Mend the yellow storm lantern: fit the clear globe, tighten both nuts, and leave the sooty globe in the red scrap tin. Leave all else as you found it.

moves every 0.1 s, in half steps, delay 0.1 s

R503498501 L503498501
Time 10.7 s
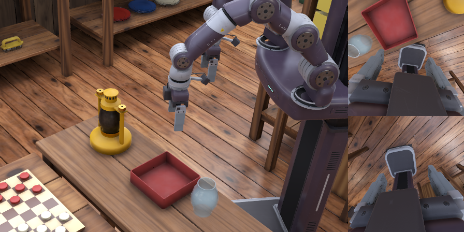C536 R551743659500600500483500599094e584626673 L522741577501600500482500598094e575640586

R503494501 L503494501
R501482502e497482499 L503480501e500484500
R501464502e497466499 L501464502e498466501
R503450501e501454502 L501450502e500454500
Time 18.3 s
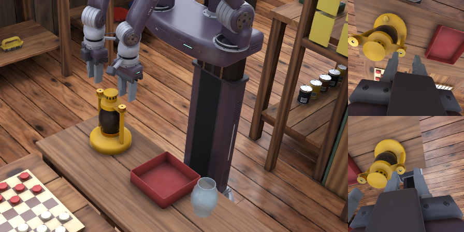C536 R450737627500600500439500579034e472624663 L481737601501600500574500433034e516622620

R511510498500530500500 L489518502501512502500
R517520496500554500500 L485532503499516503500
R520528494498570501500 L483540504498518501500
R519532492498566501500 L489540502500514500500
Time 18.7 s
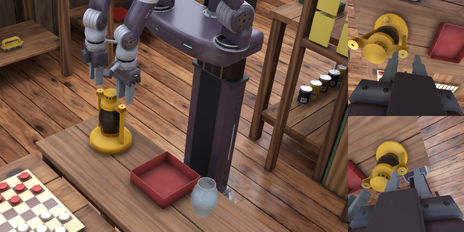C536 R451739626500600501457499590034e472625661 L479741601500600500569500428034e514626619

R515530494500550500500 L497534502
R511528498499528498500 L501524502
R506526501499512498500 L501514502
R501520502 L501504502498500501500
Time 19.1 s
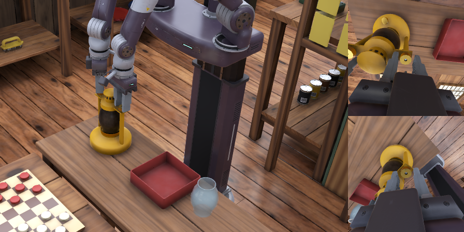C536 R454746625500600500492500600034e472630658 L477748601500600501564500423034e510631618

R501512502
R501506502 L501498502
R501500502498500501466 L501498502500500500466
R501498502
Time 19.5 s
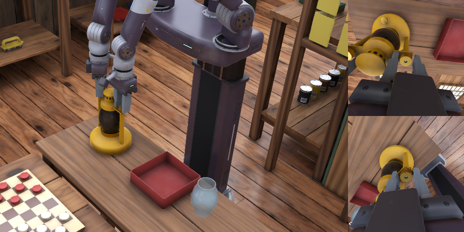C536 R454750625501600500494500600034e472632656 L477749601500600500564500423034e509632618

hold
hold
R501498502500498500500 L501498502500498500500
R501498502500486500500 L501498502500486500500
R501498502501470502500 L501498502500472500500
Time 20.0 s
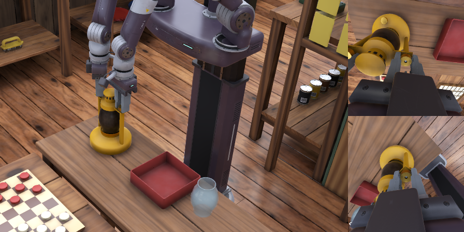C536 R454750625500600500494500600024e472632656 L477749601500600500564500423025e509632618

R501498502501450502500 L501498502500450500500
R501498502500430500500 L503498501500430500500
R501498502500406500500 L503498501500406500500
R501498502500388500500 L503498501501388502500
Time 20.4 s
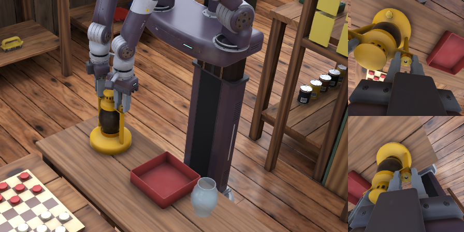C536 R454750625500600500460500592024e472632656 L477749601500600500586500450025e509632618

R501498502500378500500 L503498501501378502500
R501498502500376500500 L503498501500376500500
R501498502500376500500 L503498501500376500500
R503498501498378501500 L503498501500376500500
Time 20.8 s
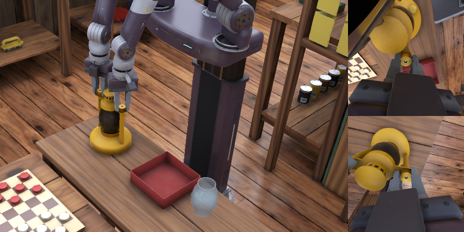C536 R454750625500600500405500531024e472632656 L477749601500600500595500531025e509632618

R503498501498378501500 L503498501500378500500
R503498501500378500500 L503498501500378500500
R503498501500376500500 L503498501500378500500
R504498502500376500500 L503498501501378502500
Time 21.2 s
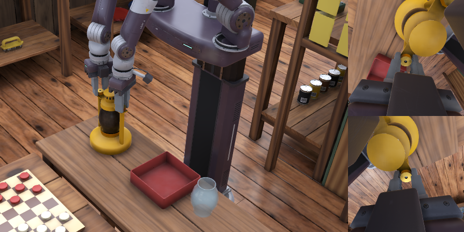C536 R454750625500600500417500445024e472632657 L477749601500600500534500594025e509632618

R504498502500376500500 L503498501501376502500
R504498502498378501500 L504498502501376502500
R503498501498378501500 L504498502501378502500
R501498502498378501500 L504498502503380501500
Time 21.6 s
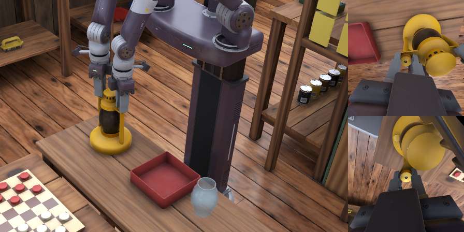C536 R454749625500600500492500400024e472632657 L477749601500600499448501585025e510632618

R501498502498386501500 L501498502503386501500
R502498503500400500510 L501498502501398502510
R502498503500438500506 L501498502500436500506
R501498502498484501500 L501498502500484500500
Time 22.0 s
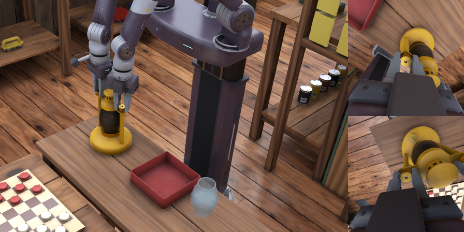C536 R455750625500600501567500426034e472632657 L477749601500600500402500520035e510632618

R500498500498546501500 L501498502500546500500
R500498500500596500500 L501500502500596500500
R501498502500620500500 L501500502500620500500
R503500501500622500500 L501498502500622500500
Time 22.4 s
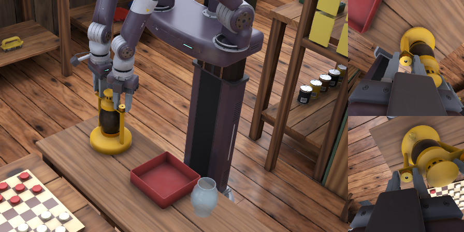C536 R454749625500600500547500412030e472632657 L477749601501600500410501543031e510632618

R503498501500622500500e500504500 L501498502498622501500e495496496
R501498502500622500500 L501498502498622501500
R501498502500622500500 L501498502500622500500
R501500502500622500500 L501498502500622500500
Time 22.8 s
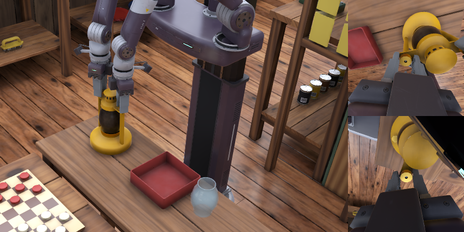C536 R454749625500600500461500408030e472632657 L477749601500600500477500597031e509632618

R501498502500622500500 L503498501500624500500
R501498502500624500500 L503498501497624499500
R501498502500624500500 L501498502497622499500
R501498502500622500500 L501498502500622500500
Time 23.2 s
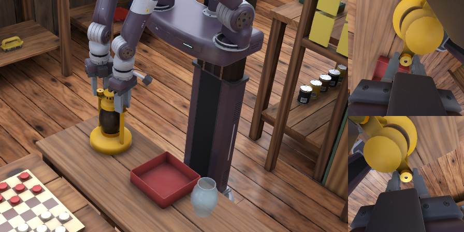C536 R454750625500600500404500474030e472633657 L477749601500600500562500578031e509632618

R501498502500622500500 L501498502500624500500
R503498501500622500500 L501498502500622500500
R503498501500612500500 L501498502498610501500
R501498502500594500469 L503498501498594501469
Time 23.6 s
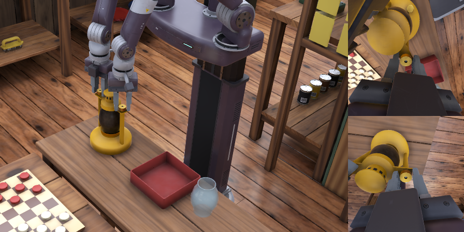C536 R454750625500600500419500559030e472633657 L477749601500600500600500501031e509632618

R501498502498556501500 L503498501500558500500
R501498502498522501500 L501500502
hold
R502498503499492498500 L501500502500492500500
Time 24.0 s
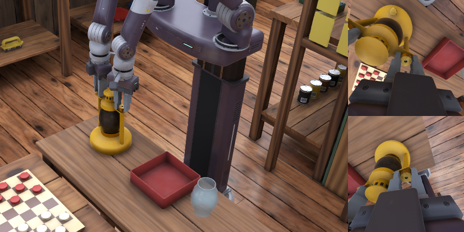C536 R454749625499600500453500588024e472633657 L477749601500600500590500457024e509632617

R502498503499450498500 L501500502500450500500
R502498503500404500500 L501498502500404500500
R502498503500382500500 L501498502500380500500
R502498503500376500500 L501498502500376500500
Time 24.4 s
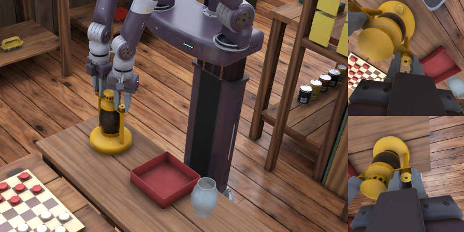C536 R454749625500600500426500567024e472633657 L477749601500600500599500490024e509632618

R502498503500376500500 L501498502500376500500
R502498503500378500500 L501498502500378500500
R502498503500376500500 L501498502500378500500
R502498503500376500500 L501498502501378502500
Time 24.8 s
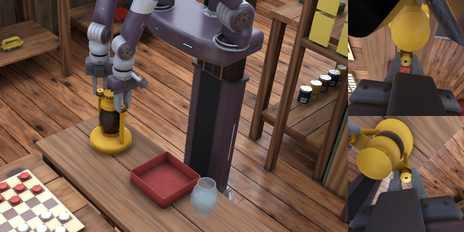C536 R454749625500600500401500483024e472633657 L477749601500600500569500572024e509632618

R502498503500378500500 L501498502501376502500
R502498503500378500500 L501498502500378500500
R502498503500376500500 L501498502500378500500
R502498503500376500500 L501498502501378502500
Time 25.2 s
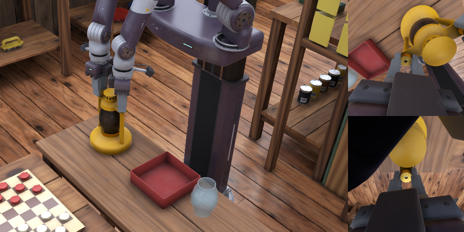C536 R454749625500600500451500413024e472633657 L477749601500600500487500599024e509632618

R502498503500376500500 L501498502501376502500
R501498502500380500500 L501498502501378502500
R501498502500388500500 L501498502501388502500
R501498502498404501500 L501498502501404502500
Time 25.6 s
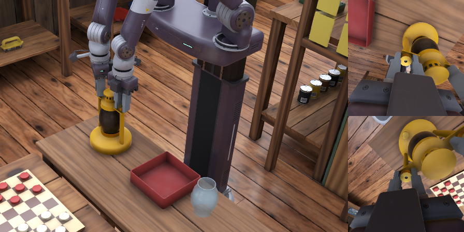C536 R454749625500600500538500407024e472633657 L477749601501600500415501552024e509632618

R501498502500442500500 L501498502501442502500
hold
hold
hold
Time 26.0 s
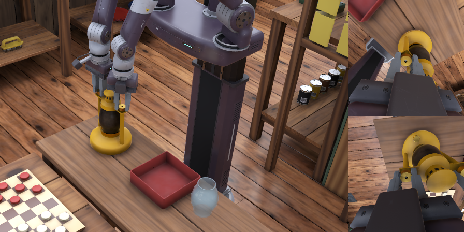C536 R454749625500600500575500434024e472633657 L477749601501600500400501510024e509632618

R502498503500500500510 L501498502500500500510
R502498503500500500506 L501498502500500500506
R501498502
hold
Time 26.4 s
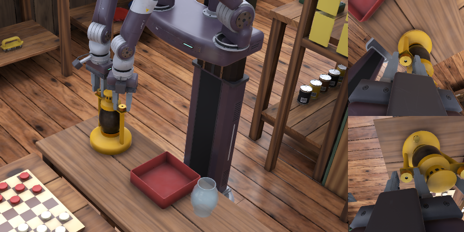C536 R455749625500600500575500434030e472633657 L477749601501600500400501510030e509632618

R501498502500528500500 L503500501500526500500
R501500502500574500500 L503500501500574500500
R503500501500608500500 L501500502498610501500
R503498501500620500500 L501498502498620501500
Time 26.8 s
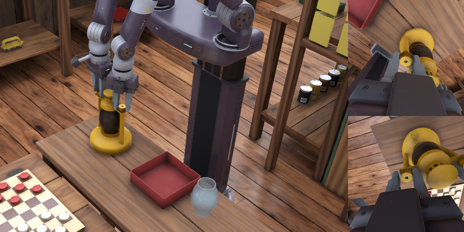C536 R454749625500600500556500417030e472633657 L477749601501600500406501533030e509632618

R501498502500624500500 L501498502500622500500
R501498502500626500500 L501498502500624500500
R501498502500622500500 L501498502500624500500
R501498502500622500500 L501498502500624500500
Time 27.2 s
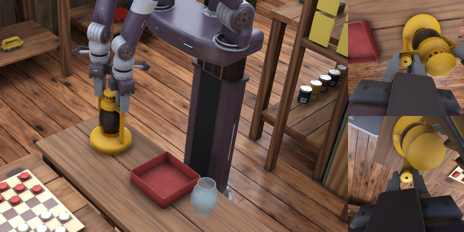C536 R454749625500600500471500404030e472633657 L477749601500600500466500594030e509632618

R501498502500622500500 L501498502498622501500
R501498502500624500500 L503498501498624501500
R503498501500624500500 L503498501497622499500
R503500501500624500500 L501498502497624499500
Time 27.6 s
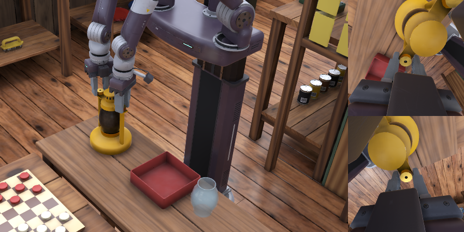C536 R454749625500600500407500462030e472633658 L477749601500600500552500585030e510632618

R501500502500624500500 L501498502500624500500
R501498502502624499500 L501498502500624500500
R501498502499618498500 L501498502500618500500
R501498502500606500500 L501498502498606501500
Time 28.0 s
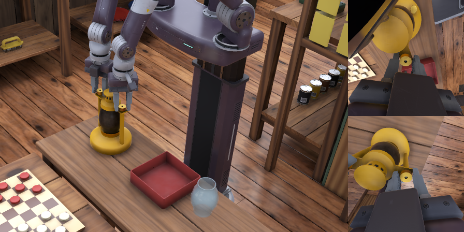C536 R454749625500600500413500550030e472633657 L477749601500600500599500511030e510632618

R501498502500578500469 L501498502498576501470
R503498501500536500500 L501498502500536500500
L501500502500510500500
hold
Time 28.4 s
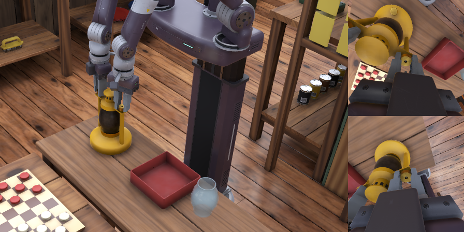C536 R454749625500600500453500588023e472633657 L477749601500600500590500457023e510632618

R501498502500472500500 L501498502500472500500
R501498502500426500500 L501498502500424500500
R501498502500390500500 L501498502500390500500
R501498502500378500500 L501498502500380500500
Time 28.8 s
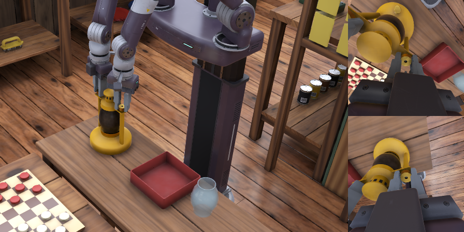C536 R454749625500600500433500574023e472633657 L477749601500600500598500480023e510632618

R501498502500378500500 L501498502500378500500
R501498502500378500500 L501498502501376502500
R501498502500376500500 L501498502501376502500
R501498502500376500500 L503498501501376502500
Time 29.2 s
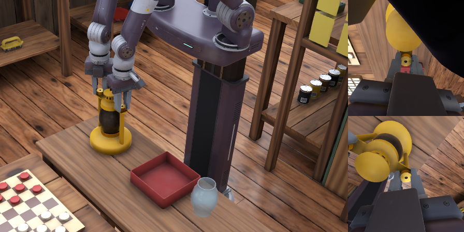C536 R454749625500600500400500495023e472633657 L477749601500600500577500563023e510632618

R501498502500378500500 L503498501501378502500
R501498502500378500500 L501498502501378502500
R501498502500376500500 L501498502500376500500
R502498503500378500500 L501498502500378500500
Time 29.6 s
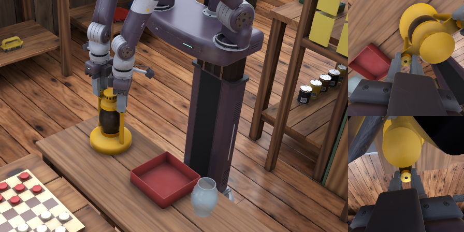C536 R454749625500600500442500418023e472633657 L477749601500600500498500600023e510632618

R502498503500376500500 L501498502501378502500
R502498503500376500500 L501498502501376502500
R502498503500382500500 L501498502501382502500
R502498503500396500500 L501498502501394502500
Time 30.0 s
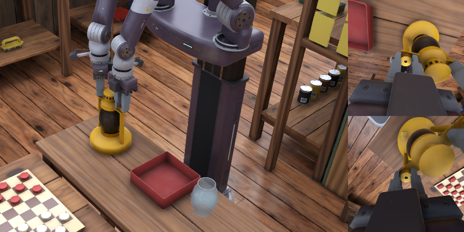C536 R454749625500600500528500404023e472633658 L477749601501600500421501561023e510632618

R502498503500422500510 L501498502501422502510
R502498503500460500507 L501498502501462502507
L501498502501490502500
hold
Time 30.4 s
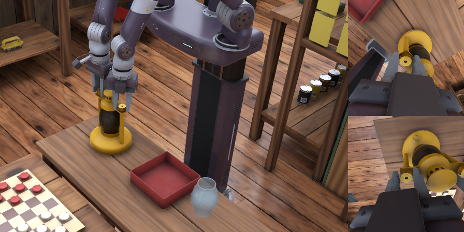C536 R454749625500600501575500434030e472633658 L477749601500600500401500510030e510632618

R502498499500528500500 L503500501500526500500
R502500499500576500500 L503500501500574500500
R501500502500610500500 L501500502500610500500
R501498502500622500500 L501498502498622501500
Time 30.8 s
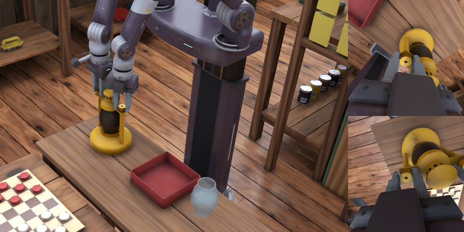C536 R454749625500600501557500418030e472633657 L477749601500600500405500532030e510632618

R501498502500624500500 L502498503498624501500
R501498502500624500500 L502498503499626498500
R501498502500624500500 L501498502499624498500
R501498502500624500500 L501498502500624500500
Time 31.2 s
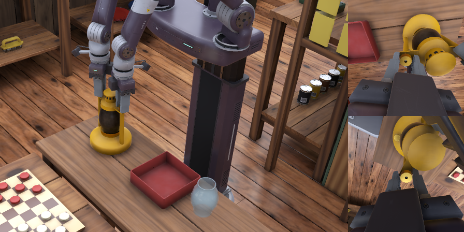C536 R454749625500600500472500404030e472633658 L477749601500600500466500594030e510632618

R501498502500624500500 L503498501500624500500
R503498501500622500500 L503498501498622501500
R503498501500622500500 L501498502498622501500
R502500503500624500500 L501500502500624500500
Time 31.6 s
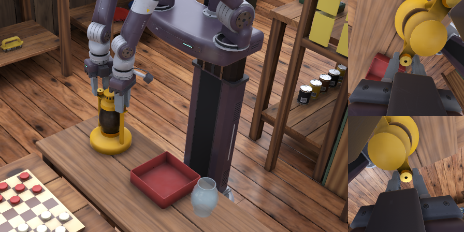C536 R454749625500600500407500462030e472633658 L477749601500600500552500585030e510632618

R501500502500624500500 L501500502499624498500
R501498502500624500500 L501498502498624501500
R501498502500616500500 L501498502498616501500
R501498502499606498500 L503498501500606500500
